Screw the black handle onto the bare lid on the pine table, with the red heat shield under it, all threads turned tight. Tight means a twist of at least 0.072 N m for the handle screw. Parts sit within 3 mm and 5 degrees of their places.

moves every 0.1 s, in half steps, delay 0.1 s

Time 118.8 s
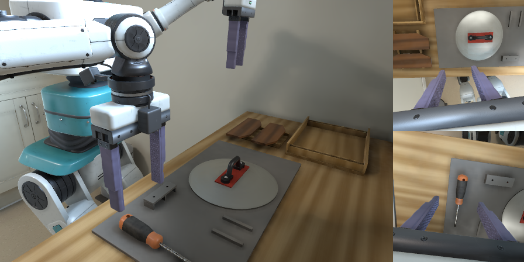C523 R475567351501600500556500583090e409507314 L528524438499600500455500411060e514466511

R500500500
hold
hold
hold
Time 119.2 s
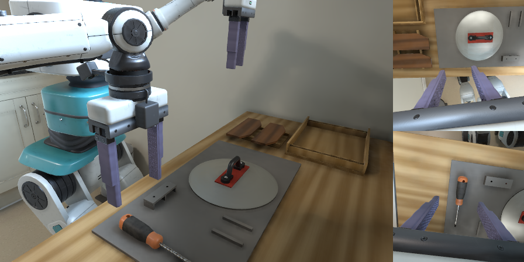C523 R474567351500600500556500583090e409507314 L529524438499600500455500411060e514466511

hold
hold
hold
hold
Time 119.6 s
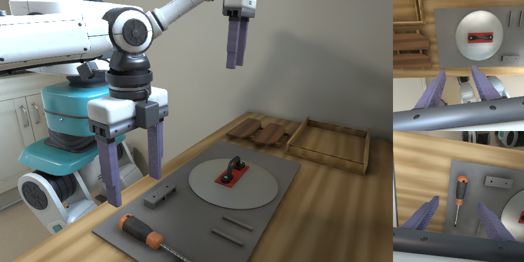C523 R474567351500600500556500583090e409507314 L529524438499600500455500411060e514466511

hold
hold
hold
hold
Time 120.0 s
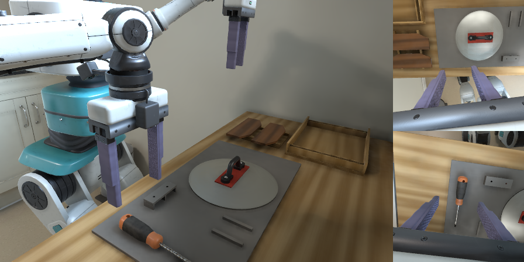C523 R474567351500600500556500583090e409507314 L529524438499600500455500411060e514466511

done
